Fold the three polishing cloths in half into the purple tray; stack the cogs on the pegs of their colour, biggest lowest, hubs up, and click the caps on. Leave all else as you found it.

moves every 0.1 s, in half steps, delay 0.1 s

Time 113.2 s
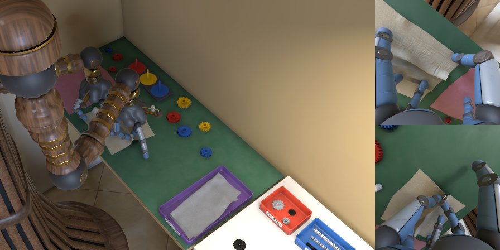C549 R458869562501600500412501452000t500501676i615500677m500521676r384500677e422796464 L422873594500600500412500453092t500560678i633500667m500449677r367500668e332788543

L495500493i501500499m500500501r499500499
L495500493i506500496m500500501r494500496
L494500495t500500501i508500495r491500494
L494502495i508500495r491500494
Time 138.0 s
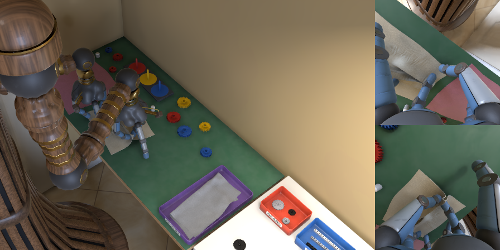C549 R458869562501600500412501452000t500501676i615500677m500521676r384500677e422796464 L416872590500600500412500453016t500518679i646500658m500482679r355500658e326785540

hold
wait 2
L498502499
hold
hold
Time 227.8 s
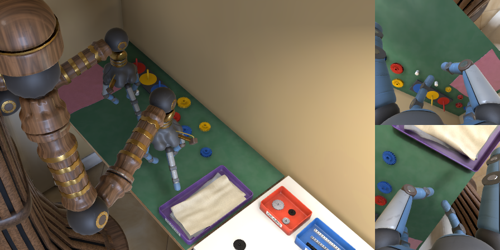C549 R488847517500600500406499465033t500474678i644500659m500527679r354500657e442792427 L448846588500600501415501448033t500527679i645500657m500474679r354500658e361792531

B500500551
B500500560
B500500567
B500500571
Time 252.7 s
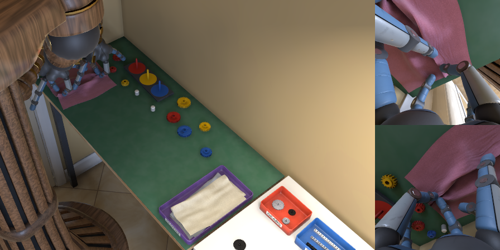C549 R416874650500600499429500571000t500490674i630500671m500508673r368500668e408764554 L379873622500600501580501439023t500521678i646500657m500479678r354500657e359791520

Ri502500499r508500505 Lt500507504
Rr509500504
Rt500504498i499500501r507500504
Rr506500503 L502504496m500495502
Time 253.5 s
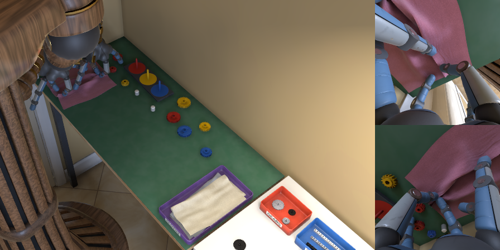C549 R416874650500600499429500571000t500490675i625500674m500508673r383500677e408764554 L379873622500600501580501439024t500522679i646500657m500478679r354500657e359791520

R501492497 L502508496497498499500t500509503m501494502
R501490497t500504498 L504508495t500510503
R499490498 L506508491500500500500t500511504m501492503
R499490498 L508506490t500511504
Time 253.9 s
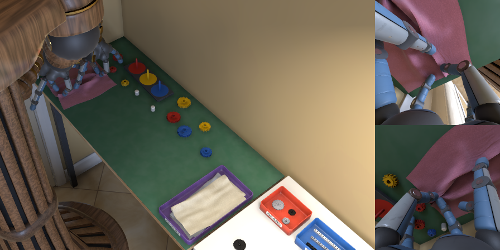C549 R416873650500600500429500571000t500490675i623500675m500507673r384500677e407764553 L379873622500600500580500440025t500523678i646500657m500478678r354500657e359791521

R501490497 L510508489t500513504m501490503
R502492496 L508508490
R502492496 L510508489t500513503m501490502
R501490497 L508508490
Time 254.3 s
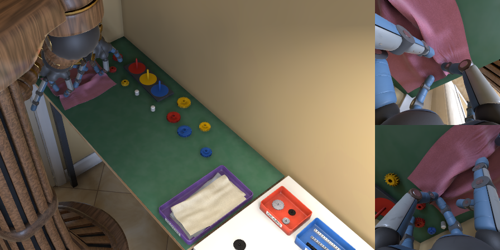C549 R416871650500600500429500570000t500490675i623500675m500507672r384500677e406765553 L380873622500600501580501440034t500527679i646500657m500473679r354500657e359791520

R501490497 L508508490t500512503m501490502
R501490497t500504498m500496498 L508508490t500511503
R501490497i506500496 L510508489t500512503m501491502
R499490498t500495504i523500483m500510507r470500480 L510508489
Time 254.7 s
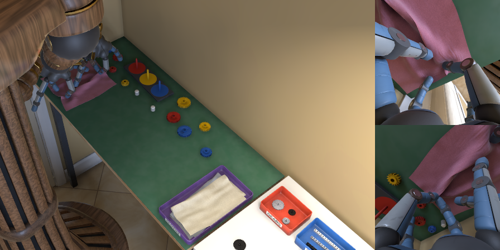C549 R416869650500600499429500571000t500491674i623500675m500505671r384500677e406765552 L381873621500600501580500440041t500530679i646500657m500469679r354500657e359791519

Rt500498504m500507507
Rt500500503 L505508492t500502500m500501499r500500501
Rt500503501m500499502 Lt500493498i495500504m500511496r503500503
Rt500505500m500496500 L501498497500500500500t500488496i493500506m500518493r508500506
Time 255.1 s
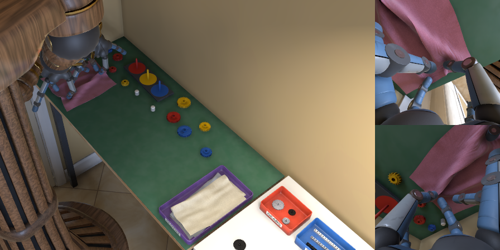C549 R416868650500600500429500571005t500488678i642500662m500513678r359500661e405765551 L381873620500600501580501440048t500533679i646500657m500465679r354500657e359791519

Rt500505500m500495500 Lt500488496i492500506m500518493r508500506
Rm500495500 Li492500506r508500506
Rt500503498m500495497r500500501 Lt500496498i492500506m500506498r508500506
Rt500509495i497500502m500487493r503500503 Lt500497499i492500505r508500505
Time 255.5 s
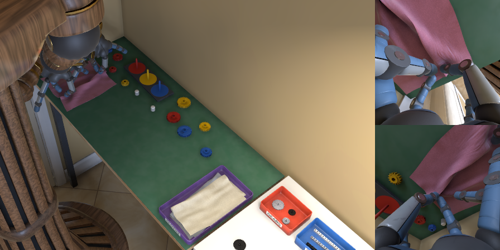C549 R416868650500600499429500571000t500493680i646500658m500510680r355500657e405765551 L382873620500600500580501440018t500521674i637500664m500483672r362500664e359791518

Rt500508495i497500503m500489493 Lt500514505i510500492m500482507r490500493
R501496497t500496499i499500501m500501497r502500502 L502500499r488500491
R501494497502500499500t500480500i502500498m500520502r498500499 L502502496i511500492m500484506r489500491
R501494497t500478501i502500498m500522502r497500498 L502500496i505500496r497500497
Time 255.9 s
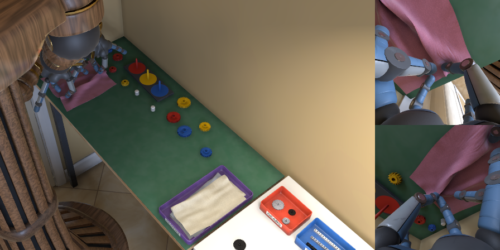C549 R416868650500600499429500571000t500493678i644500660m500509678r357500660e405765551 L382873620500600500580501440038t500530678i641500662m500473677r357500661e359791519

R501494497t500481501i502500498m500522502 L504500495r495500496
R499492498t500489500i505500496 L504500495t500503501r495500496
Rm500506499 L504500495m500498501r495500496
Ri502500498 L503500493t500503502
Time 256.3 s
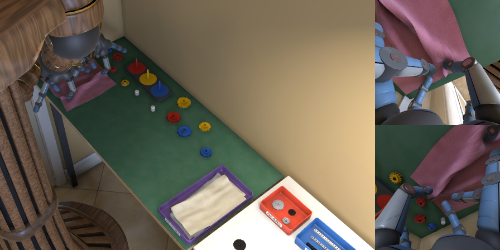C549 R416867650500600500429500570042t500469679i644500660m500531679r354500658e404766550 L382873620500600501580501440045t500532678i645500658m500467678r355500659e360790518

Ri502500498 L503500493r499500499
Ri501500499 L504502495t500503501i501500499m499499500
L506502494
L505502492
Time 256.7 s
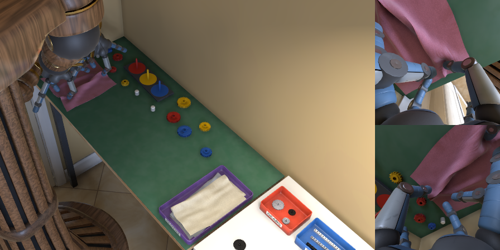C549 R416867650500600500429500570047t500467679i646499658m500534679r354500658e404766550 L382873620500600501580500440048t500533679i646500657m500466679r354500657e360790518

Ri501501499 L505502492498502501500t500503501
Lm499501500
hold
Li500501500m499502500
hold
Lm498503500
Ri501502499
R500498500500502500500t500504500i500501500m500496500 L504500495t500499500m499503499
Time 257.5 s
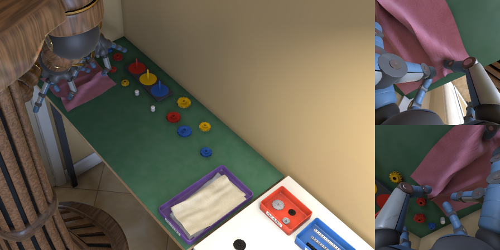C549 R416867650500600500429500570047t500467679i646499658m500534679r354500658e404766550 L382873619500600500580500440050t500535679i646500657m500465679r354500657e360790518

R503498501500504500500t500505500 L504498495t500494498i497500503m499509497r503500502
R504498502500506500500t500505500m500496500 L501494497t500490496i493500506m500513494r507500506
R505500504500508500500t500501499m500497499 L496490500t500499500i500500501m500499500r499500499
R507502503499508498500t500505498i496501504m500492497r503500503 L493490504i502500498r497500498
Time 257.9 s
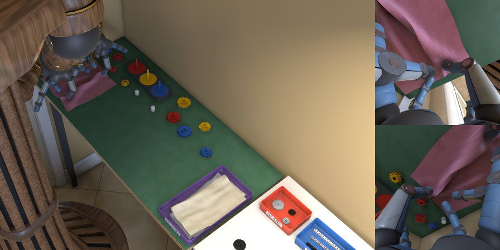C549 R416867651499600500430499571038t500472679i647499657m500530679r354500658e405766551 L382872620500600499580500440033t500528677i643500660m500475675r358500661e360790518

R506504501499506498500t500499500i499501501m500501500r500500499 L493492504t500505502i505501496
Rt500504499i498500502m500495498r501500501 L497494502
R502498496500502500500t500507497i496500504m500491496r505500504
Rt500511495i492500506m500485493r508500506 Li499500501
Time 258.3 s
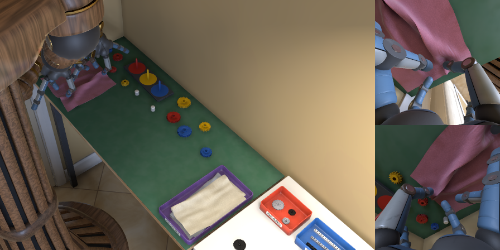C549 R417868651500600500432500574032t500474677i644500660m500526677r355500658e406764553 L381871621500600500580500440045t500533679i647500656m500468678r354500657e359791519

R501498497i491500507m500489495r508500506
Rt500492504i506500495m500509505r494500495
Ri506500495 Li502500498
Rt500489504i506500495m500514506 Lt500502500i502500498m500498501
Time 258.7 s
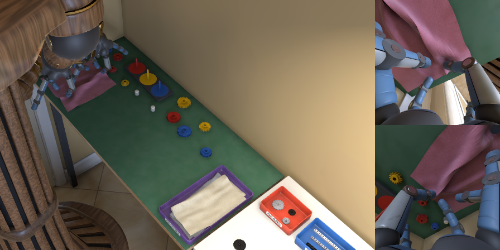C549 R417868651500600500432500574015t500481674i638500664m500516673r361500663e406764553 L381871621500600500580500440045t500533679i647500657m500468678r354500657e359791519

Ri505500496 L497498499
R501498497i506500494 L495496503
R503498498i503500497 L493496507i499500501
R503500498 L491496508
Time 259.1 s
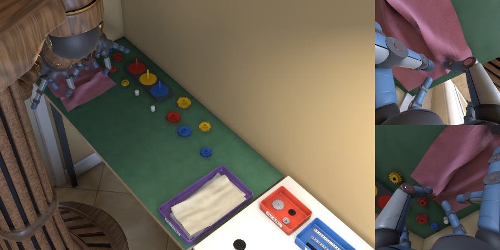C549 R417868651500600500432500574039t500470678i646500658m500529679r354500658e406764553 L380870622500600500580500440049t500535679i647500656m500466679r354500657e359791520

R502502499500502500500i501500499 L490496506
R502504499i503500497 L490496506
R503506498i503500497 L491496505
R503510498 L494496501
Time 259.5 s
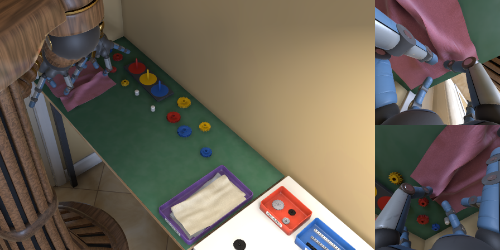C549 R418869652500600500433500574040t500470678i644500659m500530679r354500658e407764554 L378870624500600500580500440049t500535679i646500657m500466679r354500657e358791521

R501510497
R499510498 L499498498
R502506499
R501504497 L500498500
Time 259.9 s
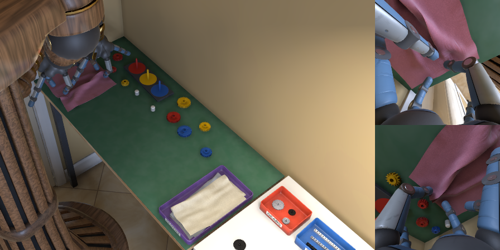C549 R418872652500600500433500574040t500470678i644500659m500530679r354500658e408763555 L378869624500600500580500440049t500535679i646500657m500466679r354500657e358792522

hold
hold
hold
R501500497t500504500i502500498m500495500
hold
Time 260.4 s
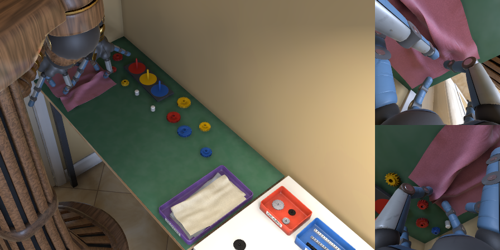C549 R418872652500600500433500574040t500470678i644500659m500530679r354500658e409763555 L378869624500600500580500440049t500535679i646500657m500466679r354500657e358792522

Rt500504501m500495500
Rt500504501m500494500
Rt500505500m500495500
Rt500506500m500494500
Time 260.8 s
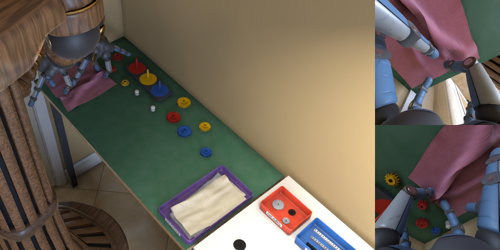C549 R418872652500600500433500574028t500476680i643500660m500523679r354500658e409763555 L378869624500600500580500440049t500535679i646500657m500466679r354500657e358792522

Rt500506499m500494499
Rt500506500m500494500
Rt500506500m500494500
Rt500505500m500495500
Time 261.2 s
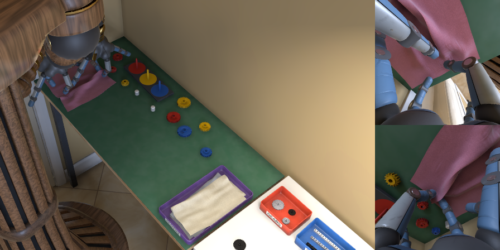C549 R418872652500600500433500574014t500483679i643500660m500517679r354500658e409763555 L378869624500600500580500440049t500535679i646500657m500466679r354500657e358792522

Rt500506499m500494499
Rt500506499m500494499
Rt500506500m500494500
Rt500505500m500494500
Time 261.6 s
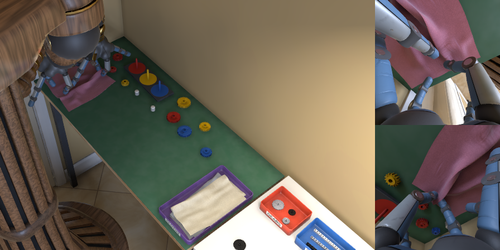C549 R418872652500600500433500574002t500489679i643500660m500511679r354500658e409763555 L378869624500600500580500440049t500535679i646500657m500466679r354500657e358792522

Rm500492501
R501502497t500503498
Rt500510495i502500498m500489493r502500502
Rt500517491i498500502m500482488r506500505
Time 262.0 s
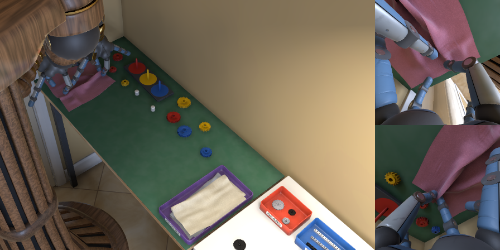C549 R418872652500600500433500574000t500487682i643500660m500507683r354500658e409763555 L378869624500600500580500440049t500535679i646500657m500466679r354500657e358792522

Rt500520489i494500505m500478484r507500506
Ri492500507m500476485r508500506
Ri492500506r508500506
Ri493500505r508500506
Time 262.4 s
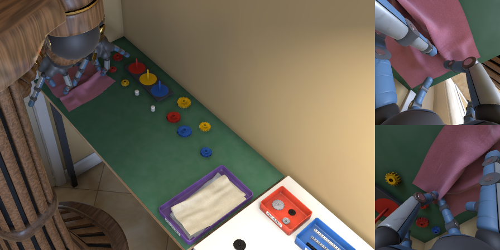C549 R418872652500600500433500574000t500490681i635500667m500509682r362500664e409763555 L378869624500600500580500440049t500535679i646500657m500466679r354500657e358792522

Ri494500504r508500505
Ri494500504r508500505
Rr508500505
R500502496i497500502r508500505
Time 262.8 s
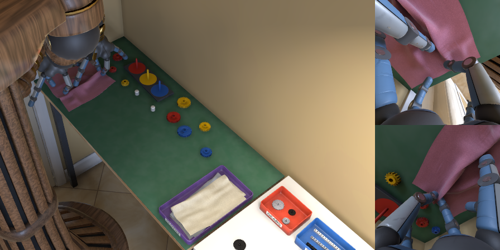C549 R418872652500600500433500574000t500490681i629500671m500509682r371500670e409763555 L378869624500600500580500440049t500535679i646500657m500466679r354500657e358792522

R500498496r508500504
R500492496r505500502
R500484496r503500501
R501480497r504500502
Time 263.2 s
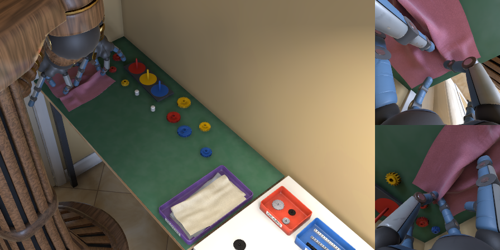C549 R418871652500600500433500574000t500490681i626500673m500510682r381500675e409763555 L378870624500600500580500440049t500535679i646500657m500466679r354500657e358792522

R501480497
R499480498
R499480498
R499480498
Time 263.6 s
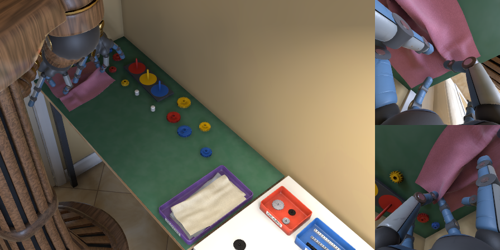C549 R417867652500600500433500574000t500490681i626500673m500510682r384500677e407764553 L378869624500600500580500440049t500535679i646500657m500466679r354500657e358792522

R501482497
R501482497
R498484497
R499486498
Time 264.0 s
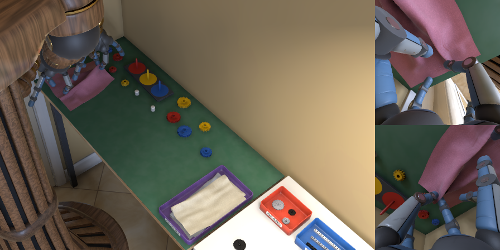C549 R417863652500600500433500574000t500490681i626500673m500510682r384500677e405764552 L378869624500600500580500440049t500535679i646500657m500466679r354500657e358792522

R501490497
R501494497
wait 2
L501500497t500497500m500503500
L501502497501500497500t500498500i499500501m500504499
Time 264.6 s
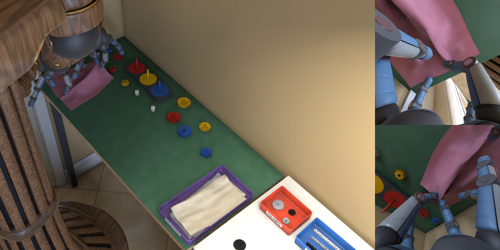C549 R417862652500600500433500574000t500490681i626500673m500510682r384500677e405764552 L378869624500600500580500440049t500535679i646500657m500466679r354500657e358792522

L502504499t500494498i497500503m500510496r503500502
L502506499t500499500i499500500m500501500r501500500
L502506499499500498500t500496498i499500501m500505498r502500502
L502506499t500501501i502500498m500497502r498500498
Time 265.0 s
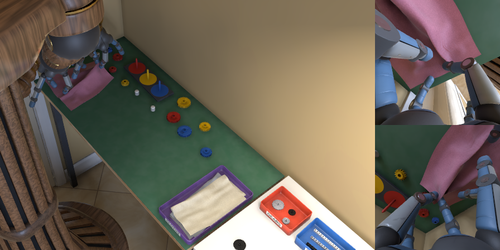C549 R417862652500600500433500574000t500490681i626500673m500510682r384500677e405764552 L378871624501600500580499440038t500530678i644500659m500473677r356500659e358792522

hold
L502500499
L502500499i502500498
Lr497500497
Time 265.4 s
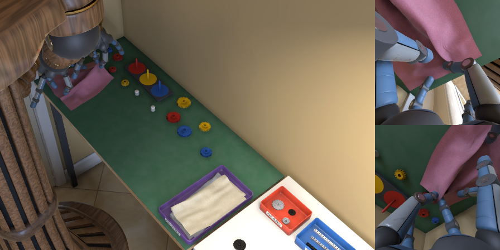C549 R417862652500600500433500574000t500490681i626500673m500510682r384500677e405764552 L378872625502600499580498440041t500531679i643500660m500470679r359500662e358792523

Li504500496r497500498
hold
Lr495500496
Lr496500496
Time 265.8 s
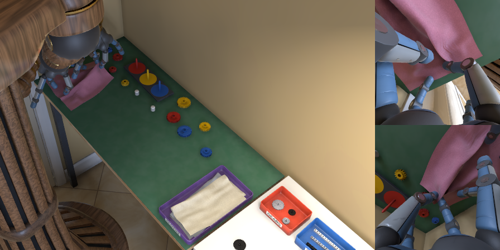C549 R417862652500600500433500574000t500490681i626500673m500510682r384500677e405764552 L378872625502600499580498440041t500531679i643500660m500470679r358500661e358792523

L501500497
L501502497r497500497
hold
hold
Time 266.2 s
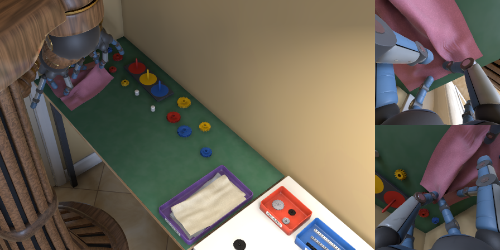C549 R417862652500600500433500574000t500490681i626500673m500510682r384500677e405764552 L378872625502600499580498440041t500531679i643500660m500470679r357500661e358792523

L499500498
hold
L501500497
L501502497m501498500
hold
Lm501498501
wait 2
Li503500497m500499501r498500498
Lt500495498i501500499m500506498r499500499
L501502497t500490496i497500502m500512495r503500503
Lt500488495i494500505m500516492r507500505
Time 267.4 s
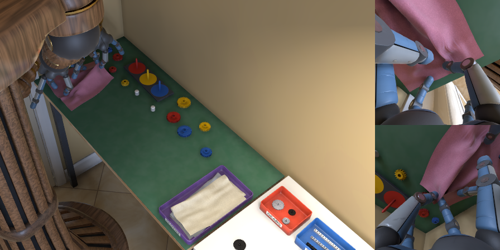C549 R417862652500600500433500574000t500490681i626500673m500510682r384500677e405764552 L378873625501600500580499440039t500530678i643500661m500471678r357500660e357792523

Li493500506r509500507
L501500497t500507504i505500496m500490505r494500494
Lt500509505i511500491m500488507
L501502497t500503502i509500493m500495504r494500495
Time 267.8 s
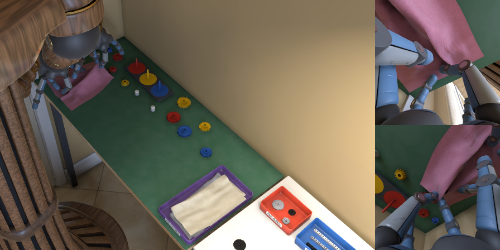C549 R417862652500600500433500574000t500490681i626500673m500510682r384500677e405764552 L378873625502600499580498440014t500519674i635500667m500485671r364500666e357792523

Lt500504503i506500495m500495503r496500497
Lt500499500i501500499m500501500r500500501
Lt500495498i497500503m500508497r507500506
Lt500492496i492500507m500513494
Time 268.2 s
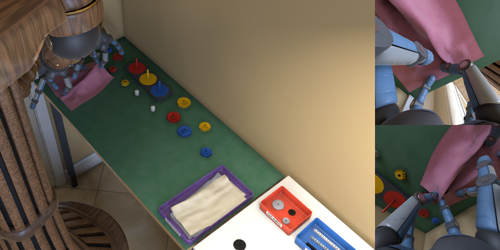C549 R417862652500600500433500574000t500490681i626500673m500510682r384500677e405764552 L378873625502600500580498440026t500523677i645500659m500477676r354500658e357792523

Li490500508r509500507
L499500498t500494498i491500507r506500504
Li493500505m500503499r504500502
L501498497t500510505i511500491m500487507r485500488
